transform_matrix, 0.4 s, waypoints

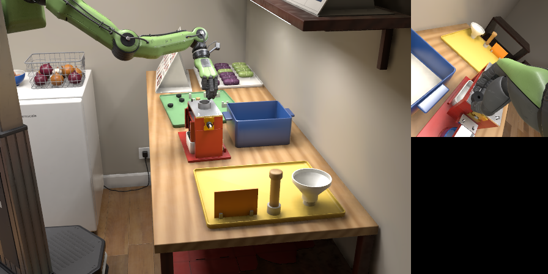R 432 -620 198, -1 1 -100, -53 -85 0, 19, tips 15 27 124, 23 60 125, 6 61 125, -10 43 56. Base. Camera -868 -1678 763, 70 58 -40, 64 -77 -1
matrix: 0.850 -0.527 -0.008 0.432 -0.527 -0.850 0.008 -0.620 -0.011 -0.003 -1.000 0.198; gripper: 0.019; thumb: 0.015 0.027 0.124; index: 0.023 0.060 0.125; middle: 0.006 0.061 0.125; ring: -0.010 0.043 0.056
base: 0.000 0.000 0.000

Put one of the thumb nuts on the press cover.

matrix: 0.855 -0.519 -0.008 0.432 -0.519 -0.855 0.008 -0.620 -0.011 -0.003 -1.000 0.194; gripper: 0.022; thumb: 0.015 0.025 0.125; index: 0.024 0.062 0.125; middle: 0.006 0.064 0.125; ring: -0.010 0.043 0.055
